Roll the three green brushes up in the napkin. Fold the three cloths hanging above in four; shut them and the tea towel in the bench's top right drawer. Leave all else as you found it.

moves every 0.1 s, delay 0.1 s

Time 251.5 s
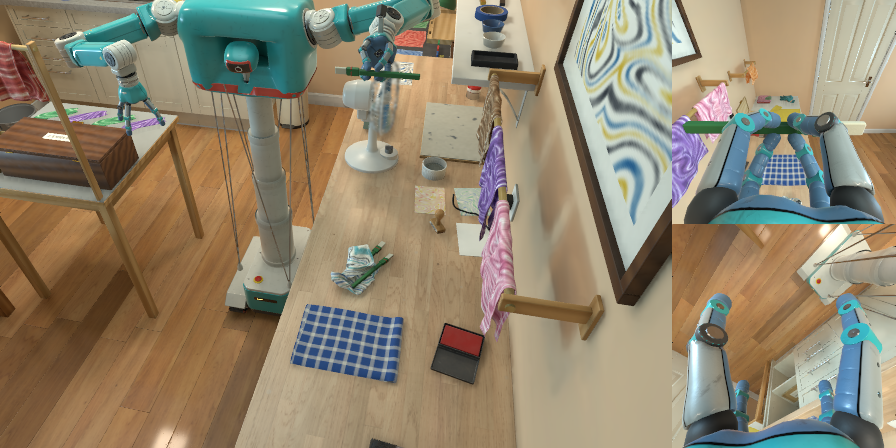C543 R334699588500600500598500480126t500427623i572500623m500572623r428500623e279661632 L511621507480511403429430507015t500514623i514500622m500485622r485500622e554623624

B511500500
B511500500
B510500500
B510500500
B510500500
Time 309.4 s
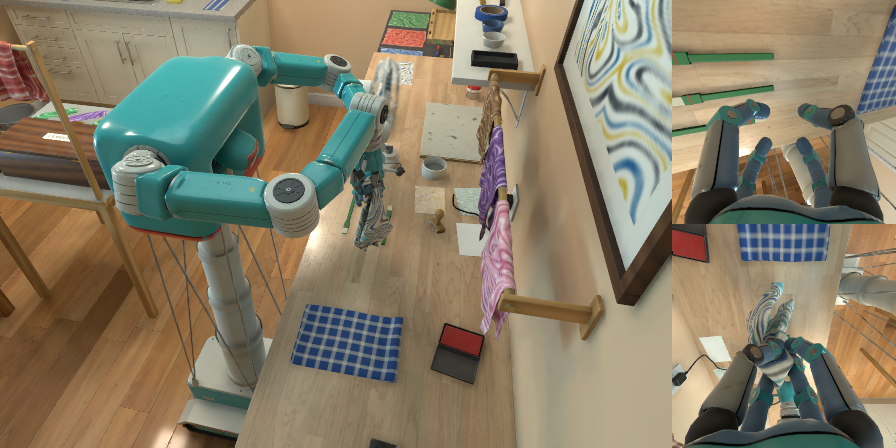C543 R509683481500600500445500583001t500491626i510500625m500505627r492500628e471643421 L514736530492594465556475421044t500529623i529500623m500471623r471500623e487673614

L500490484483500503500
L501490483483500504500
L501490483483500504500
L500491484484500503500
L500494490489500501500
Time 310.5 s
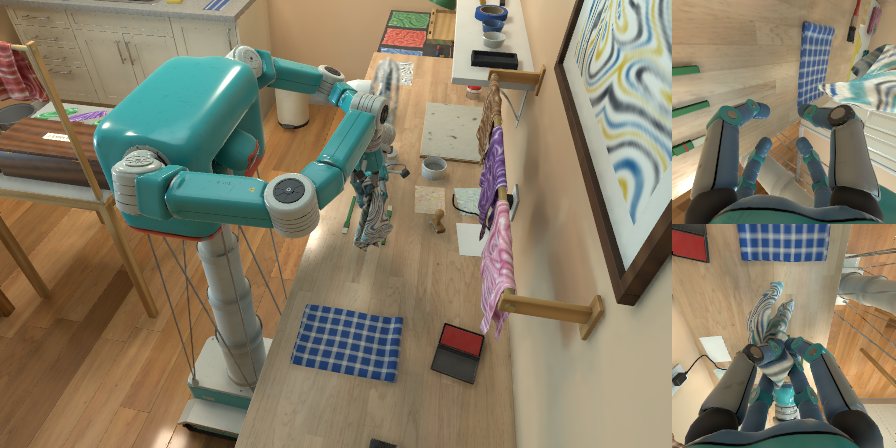C543 R509683481500600500445500583001t500491626i510500625m500505627r492500628e471643421 L515729518486571431559450437044t500529623i529500623m500471623r471500623e482682615

R499499500500488500500 L499493501497500501500
R499499500500485500500 L500492501496500501500
R499498500500485500500 L499492501496500501500
R499498500500485500500 L499492501496500500500
R499498500500486500500 L499492501496500500500
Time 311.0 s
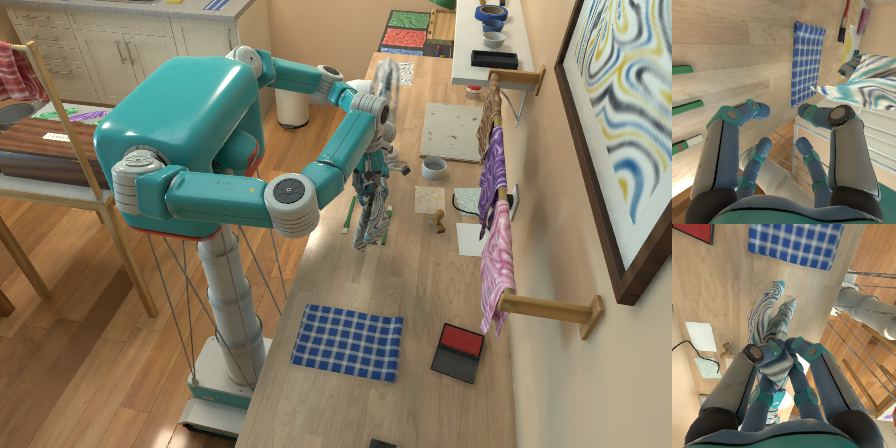C543 R509683481500600500427500569001t500491626i510500625m500505627r493500628e471644421 L515726518485566427560447440044t500529623i529500623m500471623r471500623e481682616

R498499501500486500500 L500492501496500501500
R498499501500485499500 L500491501496500501500
R499499500500485499500 L499492501496500501500
R499498499500485500500 L499492501496500501500
R499498500500486500500 L499492501496500501500
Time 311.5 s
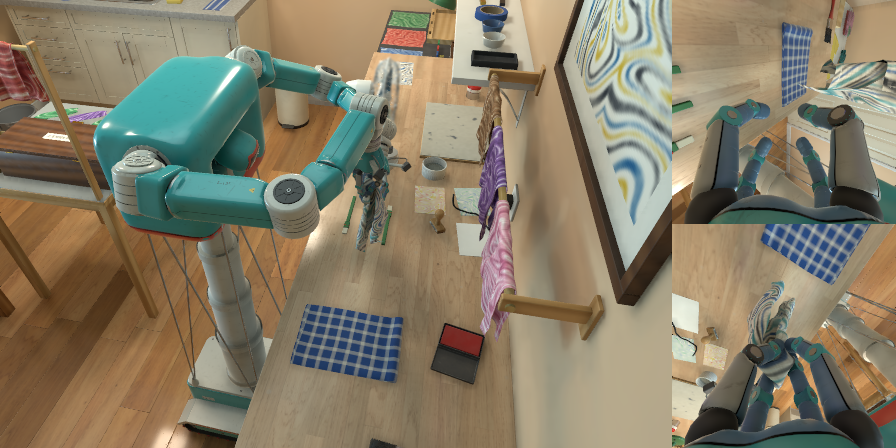C543 R509683481500600500411500546001t500491626i510500625m500505627r493500628e471644421 L515722519484560422561444444044t500529623i529500623m500471623r471500623e480683618

R499498501500486500500 L499492501496500501500
R499499501500485500500 L500492501496500500500
R499499500500485500500 L500492500496500500500
R499499500500485500500 L499492500496500501500
R499498500500486500500 L499492501496500501500
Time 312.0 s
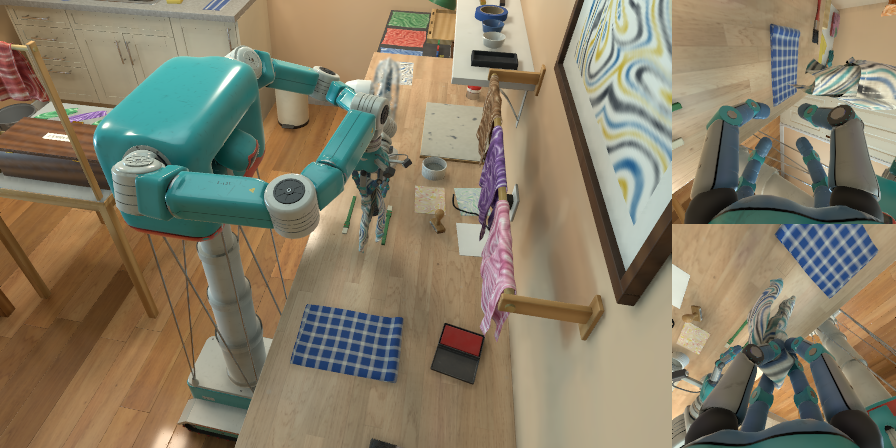C543 R509683481500600500402500521001t500491626i510500625m500505627r493500628e472644421 L515719519483554418562441448044t500529623i529500623m500471623r471500623e478684619

R498498500500486500500 L499492501496500501500
R498498500500485499500 L499492501496500501500
R499499500500485499500 L499492500496500501500
R499499500500486500500 L500492501497500500500
R499499500500491500500 L499495501498500500500
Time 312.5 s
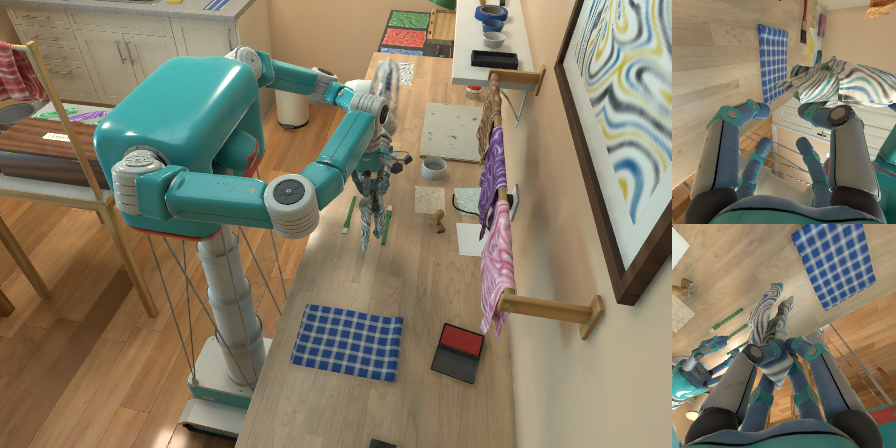C543 R509683481500600500400500494001t500491625i510500625m500505627r493500628e471644421 L516715519483548414563438453044t500529623i529500623m500471623r471500623e477685619

R499498501500497500500
hold
hold
R499499500
hold
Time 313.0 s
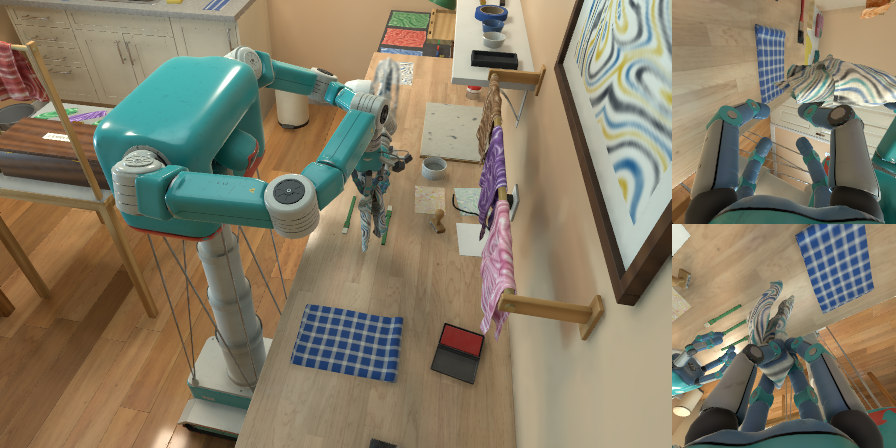C543 R509682481500600500401500488000t500491625i510500625m500505627r493500628e471644421 L516714519483547414563438453044t500529623i529500623m500471623r471500623e477685620

hold
hold
hold
hold
hold
